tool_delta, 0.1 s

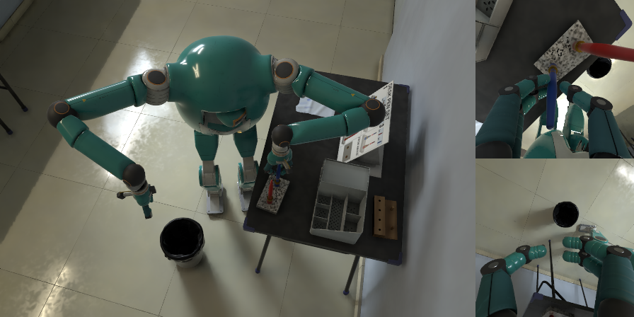R -356 1331 615, 0 100 0, -22 0 98, 21, tips 0 -20 129, 12 19 130, -12 18 130. L 117 1314 747, -1 100 1, -93 0 -36, 14, tips 0 16 145, 12 -15 147, -12 -15 147. Base. Camera 2178, -2 85 52, 100 2 0

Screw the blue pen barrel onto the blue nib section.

R500500501500500500500t500500500i500500500m500500500 L502499500499500445499t500499500i500501500m500500500 B500500500
